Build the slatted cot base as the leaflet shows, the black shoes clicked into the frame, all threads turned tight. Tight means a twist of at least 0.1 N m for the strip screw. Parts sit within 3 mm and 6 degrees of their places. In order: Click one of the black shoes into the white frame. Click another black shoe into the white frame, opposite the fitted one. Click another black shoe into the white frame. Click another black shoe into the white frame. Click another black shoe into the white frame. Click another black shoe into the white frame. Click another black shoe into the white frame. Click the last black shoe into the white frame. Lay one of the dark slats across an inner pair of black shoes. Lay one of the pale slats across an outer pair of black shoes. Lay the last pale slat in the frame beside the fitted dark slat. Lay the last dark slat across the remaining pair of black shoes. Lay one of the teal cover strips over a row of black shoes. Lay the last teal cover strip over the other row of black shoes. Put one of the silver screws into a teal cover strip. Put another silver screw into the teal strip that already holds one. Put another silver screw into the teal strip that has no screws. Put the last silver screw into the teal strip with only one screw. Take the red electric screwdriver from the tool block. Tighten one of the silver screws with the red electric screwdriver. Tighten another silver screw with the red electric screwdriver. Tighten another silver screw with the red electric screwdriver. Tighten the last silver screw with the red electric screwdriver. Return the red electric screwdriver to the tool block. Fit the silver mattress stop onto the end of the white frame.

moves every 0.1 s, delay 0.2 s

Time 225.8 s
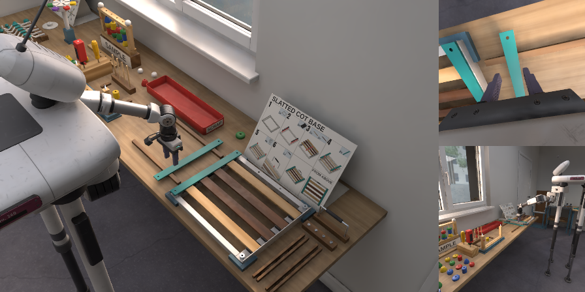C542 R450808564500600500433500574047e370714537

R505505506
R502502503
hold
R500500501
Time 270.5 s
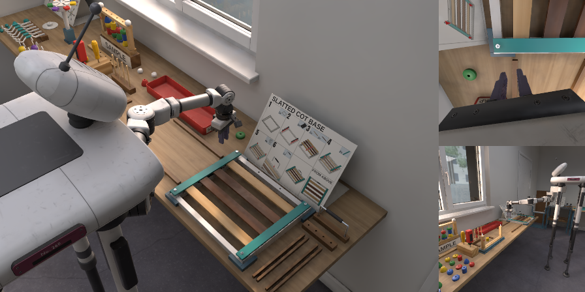C542 R499801588499600499445499417022e433729531

R451471512499479501500
R451472512499480501500
R456474511500482500500
R462478509500485500500
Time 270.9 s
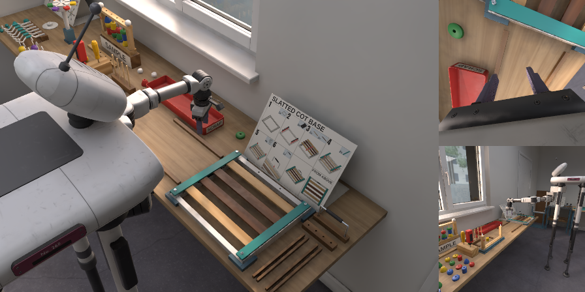C542 R478788593499600499473499404060e417722529

R473484507500489501500
R482490505499492501500
R491495502
R497498501500499500500
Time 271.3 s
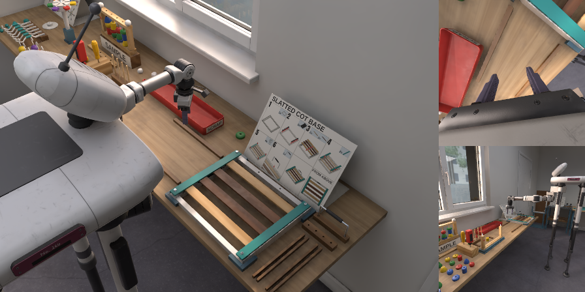C542 R463779596499600499493499400060e408717527

hold
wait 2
B500502500
B500504500
B501507500
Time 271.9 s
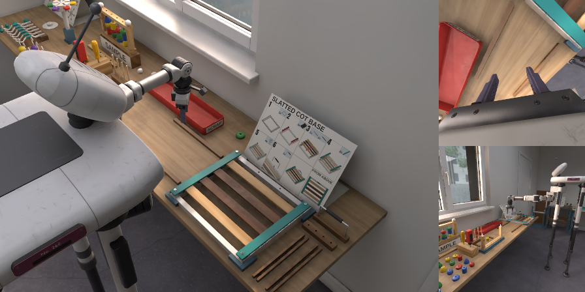C542 R462778597499600498495498400060e407716526

B502510500
B502514500
B502516500
B503519500
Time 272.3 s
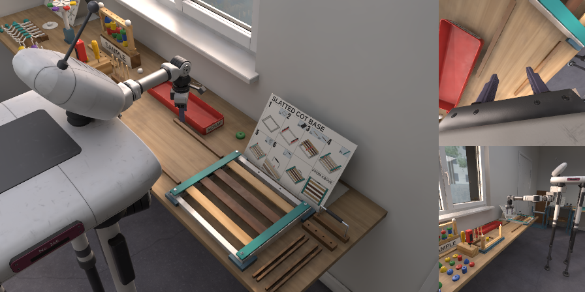C542 R460778599499600499495499400060e406716529

B503521500
B503524500
B504527500
B504529500
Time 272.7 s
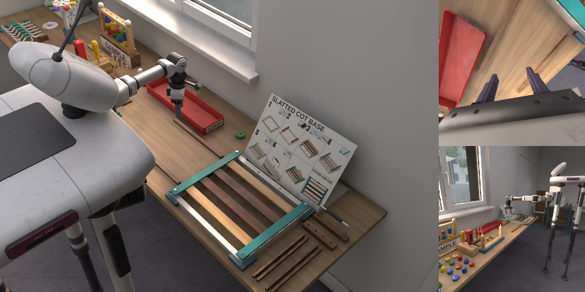C542 R455779607499600499495498400060e400716538

B504531501
B504533501
B505535500
B505537500
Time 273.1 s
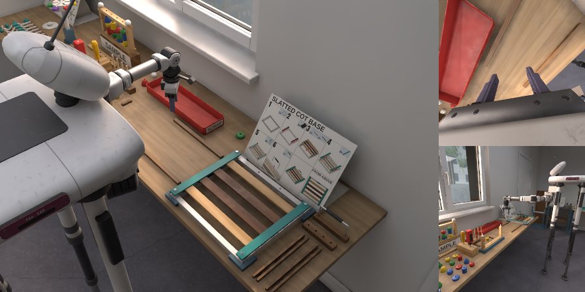C542 R448779616499600499495498400060e394716546

B506539500
B506540500
B506541500
B506542500
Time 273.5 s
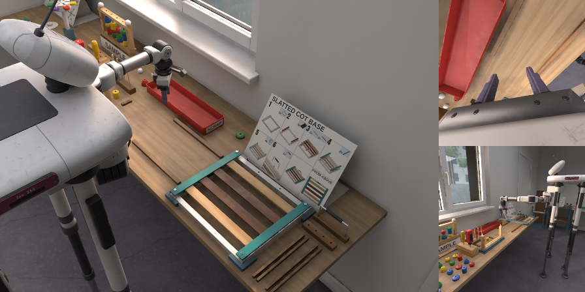C542 R438778632499600499495499400060e382716563

B506544500
B506545501
B506545501
B506545500
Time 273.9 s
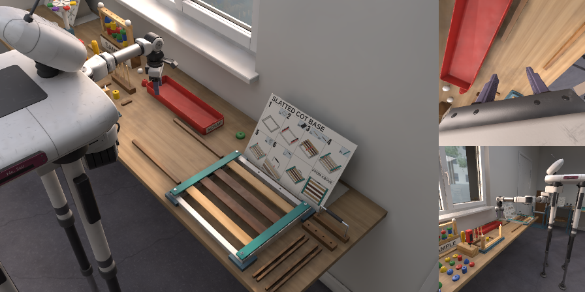C542 R429778645499600499495499400060e374716575

B506545500
B506545500
B507545500
B507545500
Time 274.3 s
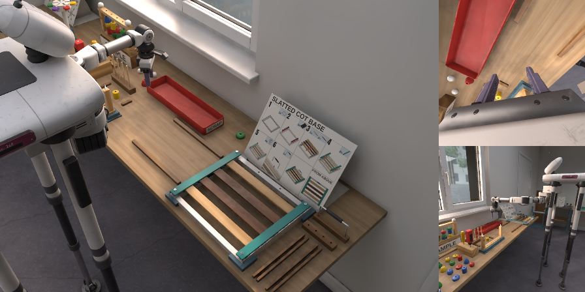C542 R417778662499600499496498400060e363716591

B506544501
B505543501
B506542500
B506541500
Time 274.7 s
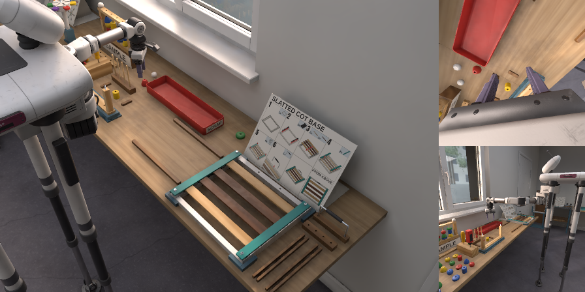C542 R406779679499600498496498400060e352716608

B506540500
B505538500
B505537500
B505535500
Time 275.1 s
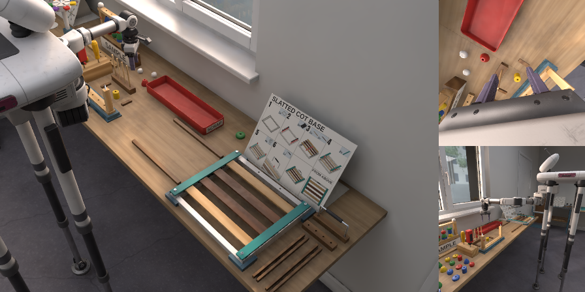C542 R395779694499600498496498400060e341716623

B505533500
B504530501
B503528501
B503525500
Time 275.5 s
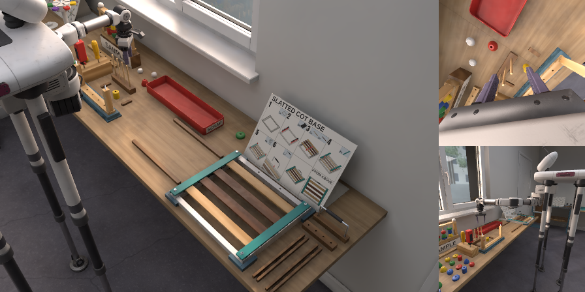C542 R387779707499600498496498400060e333716636

B503523500
B503521500
B503518500
B503515500
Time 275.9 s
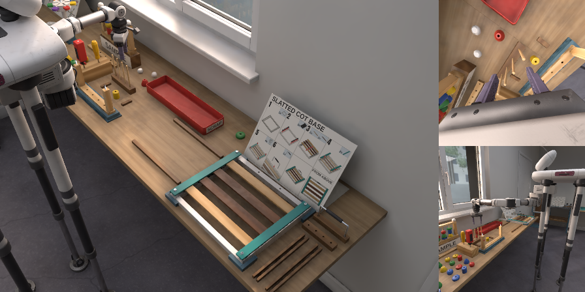C542 R380779716499600498496498400060e326716645

B502512500
B501509500
B500506500
B500503500
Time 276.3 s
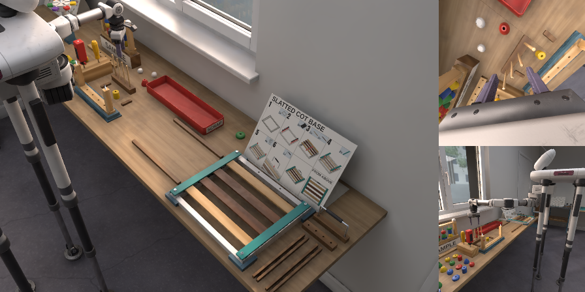C542 R376779722499600498496498400060e322716651

hold
hold
R490496502500496500500
R479492505500491500500
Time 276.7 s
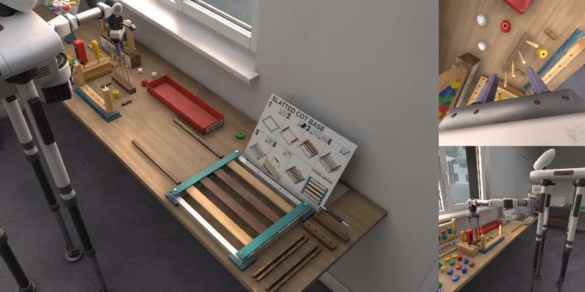C542 R375778723499600498496498400060e321716652

R467487508501485500500
R458484510501481500500
R452482511501478500500
R449481511501477500500
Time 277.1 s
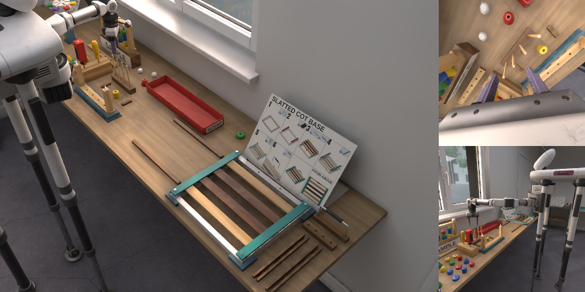C542 R367775725499600499509499400060e317715650

R448480512501477500500
R449481512501477500500
R453486511500478500500
R459493508500481500500
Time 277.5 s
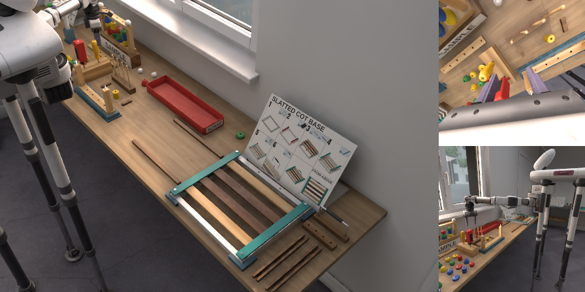C542 R342766730499600500546501411060e309710646

R470499506500487499500
R481503503500492499500
R491504501500496500500
hold
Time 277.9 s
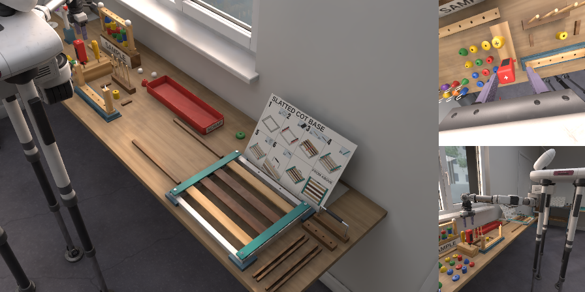C542 R327763733500600500565500424060e308709645

hold
hold
R496509501500502500500
R492520502500504500500
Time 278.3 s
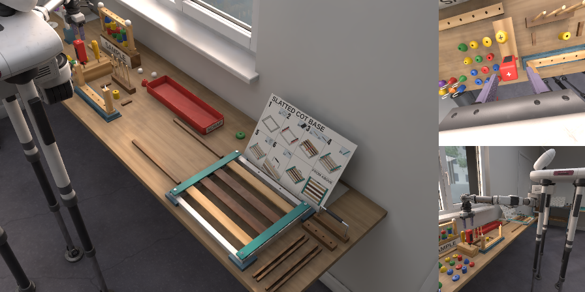C542 R325764733500600500568500427060e307710645

R493530502500503500500
R496535501500502500500
R498537500
R499535500
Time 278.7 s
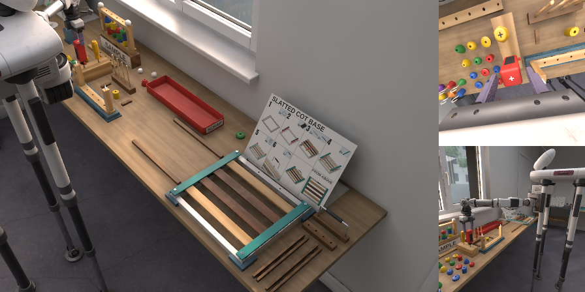C542 R322774734500600500565500424060e307714645

R500528500
R500520500
R500510500
hold
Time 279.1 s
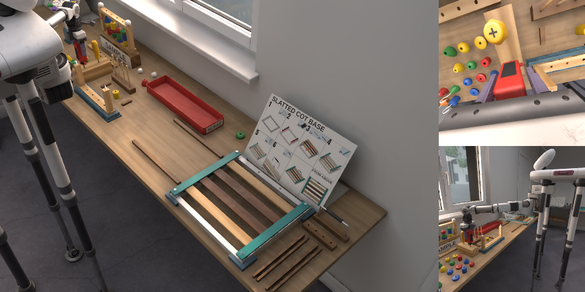C542 R322788734500600500564500423060e307721645

hold
R500499500500500500460
R500499500500500500460
R500500500500500500460
R500500500500500500460
R500500500500500500460
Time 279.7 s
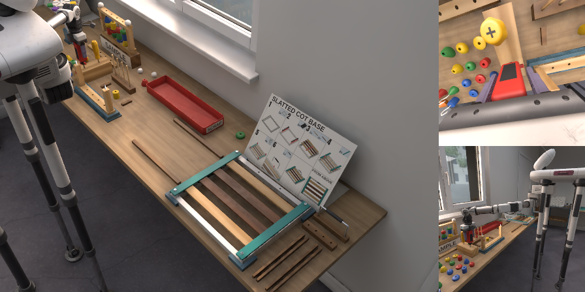C542 R322789734500600500564500423058e307722645

R500500500500500500490
R500500500500500500490
R500500500500500500490
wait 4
R501488500
R501475500
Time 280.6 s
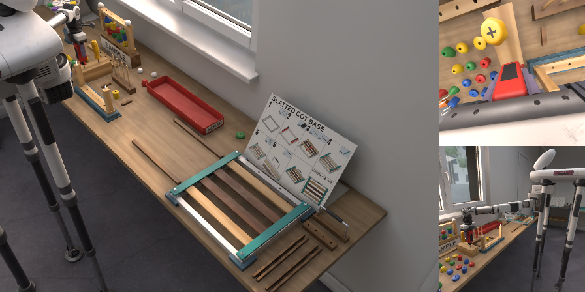C542 R322789734500600500564500423042e307722645

R500461500
R500455499
R504455494500501500500
R510459488500503501500
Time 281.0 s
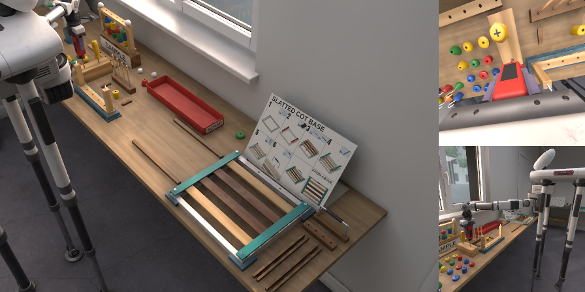C542 R322777734500600500564500423042e307717645

R521471474500506501500
R533485460500509500500
R538494453499511500500
R539496452499511500500
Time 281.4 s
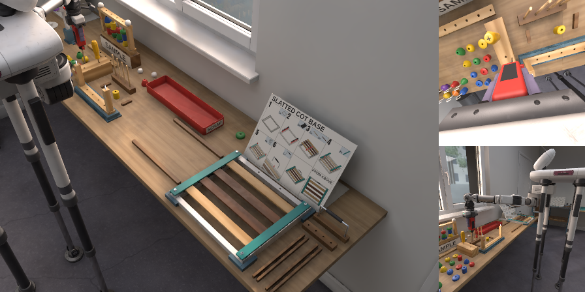C542 R331762723499600501558501418042e299707639

R540498452499511500500
R540498452499511500500e490500491
R539498452498511500500e493499493
R539498452498511500500e497499497
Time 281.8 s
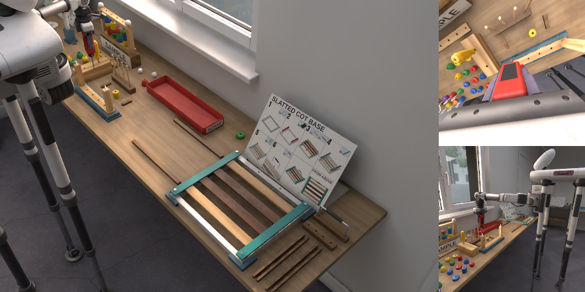C542 R346761705499600501545501411042e293705634

R539498452499511500500e500496499
R540498452499511500500
R540498452499511500500
R539499452499511500500
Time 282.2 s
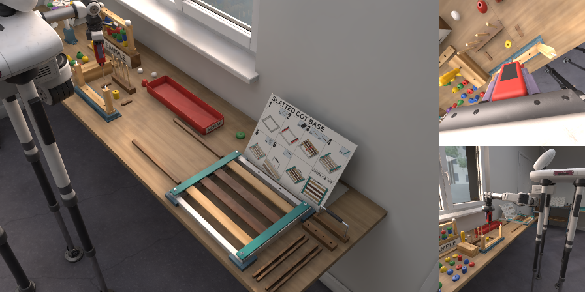C542 R363760685498600500530501404042e291704632

R538500451499511500500
R538501450499511500500
R537502450498511500500
R536503450498511501500
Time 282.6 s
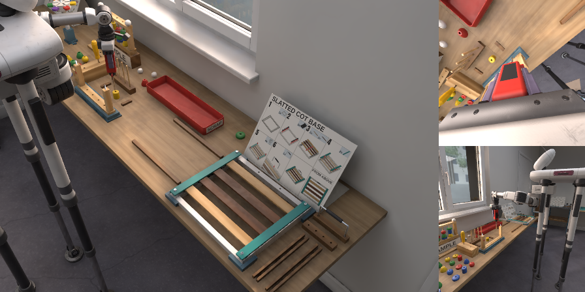C542 R380760664498600500513500401042e295702634

R535503449498511501500
R534504448498511501500
R534504448497511501500
R533504448497511501500e547501522
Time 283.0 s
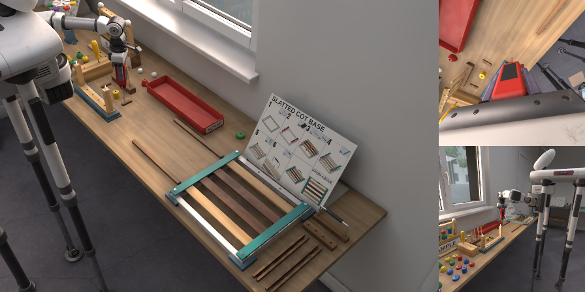C542 R395762642496600498497498400042e306699642

R533504448498511501500
R533505447498511501500
R532505447498511501500
R531504447498511500500
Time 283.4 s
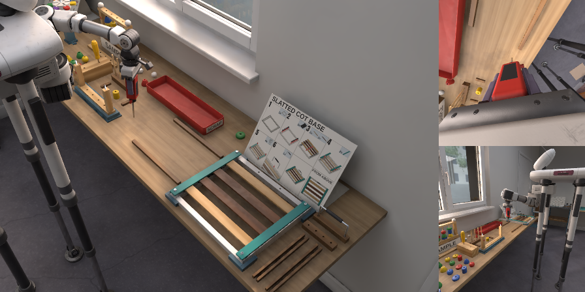C542 R410764620493600496480495402042e326698651

R530504446498511499500
R530505446498511498500
R529505446499511498500
R528505445499511497500
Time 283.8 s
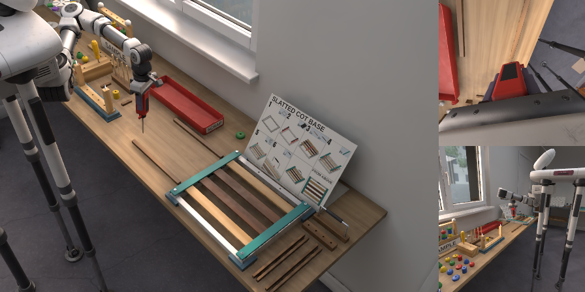C542 R423766596492600495464493407042e354697655

R527505444499511497500
R528505444499511497500e566505475
R528504444500511497500e564506470
R527505444500511497500
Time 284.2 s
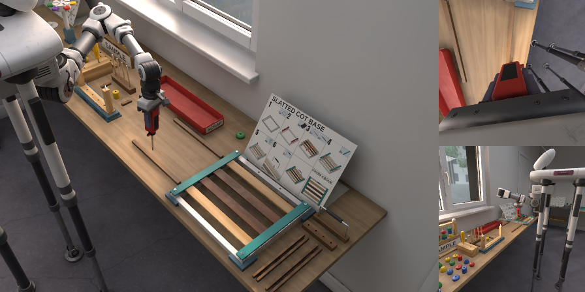C542 R435769573494600496449494414042e384697649

R527505444500511496500
R527505445500511496500
R526504449500510497500
R523504455500509498500
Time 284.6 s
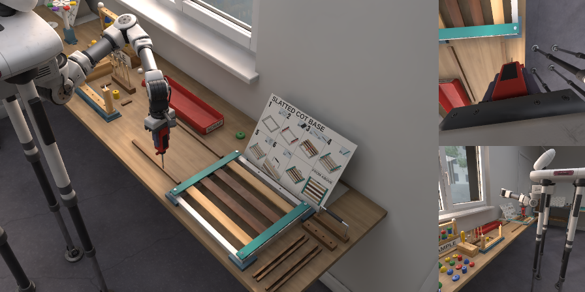C542 R447772549498600498435497424042e410699634

R517503467500507498500
R511502479500504498500
R506501490
hold
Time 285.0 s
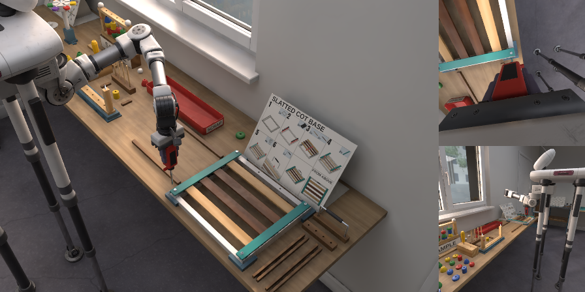C542 R455774531500600498426499432042e426700618

hold
hold
R501504500500501500500
R503510500
R502510500
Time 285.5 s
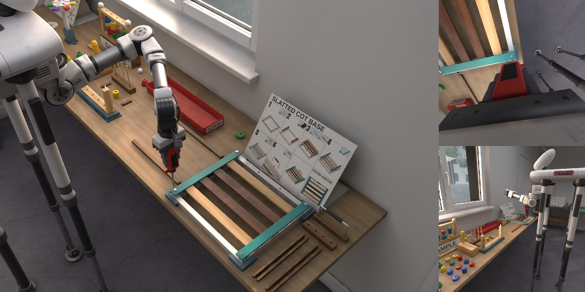C542 R456774530501600498426500433042e427701616

R501507500
R500505500
R500507500
hold
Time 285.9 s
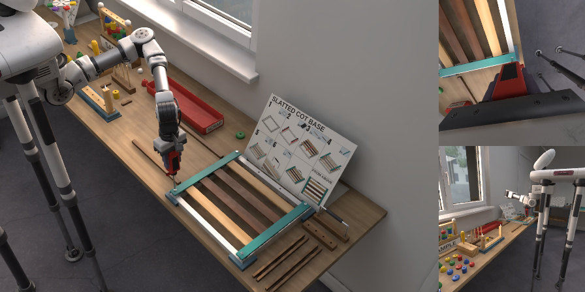C542 R457778530501600498425500433042e428703615

R500508500
hold
hold
R500508501
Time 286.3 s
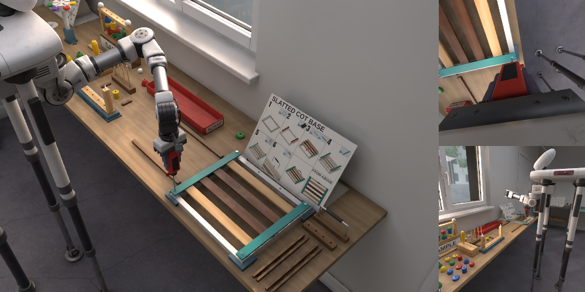C542 R457778530501600498425500433042e428703615

hold
R500509501
hold
hold
